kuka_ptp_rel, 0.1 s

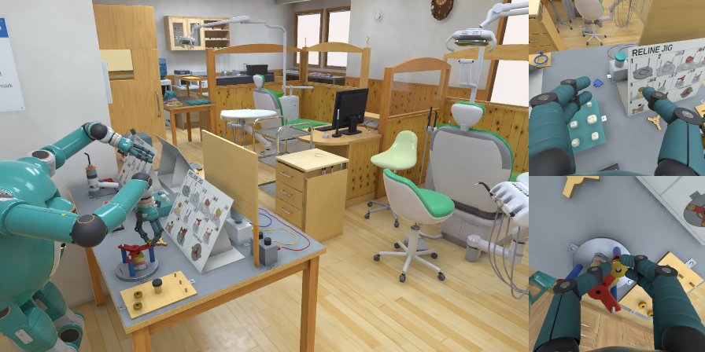R joints 84 53 -59 104 86 -98 102, 465 -144 100, 2 -1 -100, 82 -57 2, 14, tips 0 -16 145, 12 12 145, -12 18 147. L joints 89 84 -45 138 -117 83 -13, 484 215 314, 82 -5 -57, -3 -100 5, 73, tips 0 46 145, 12 -45 147, -12 -44 147. Torso joints 467. Base. Camera 549 -1422 801, 26 90 -35, 96 -28 -1

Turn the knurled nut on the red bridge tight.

R: PTP_REL {A1 -0.04, A2 -0.29, A3 0.14, A4 -0.09, A5 -0.13, A6 -0.37, A7 6.45}
R: GRIP(0.0)
R: SET_thumb({thumb_x 0.0, thumb_y -1.1, thumb_z 1.0})
R: SET_index({index_x 0.0, index_y 0.9, index_z 1.0})
L: PTP_REL {A1 -0.06, A2 0.09, A3 0.02, A4 0.00, A5 0.02, A6 -0.09, A7 -0.03}
L: GRIP(73.7)
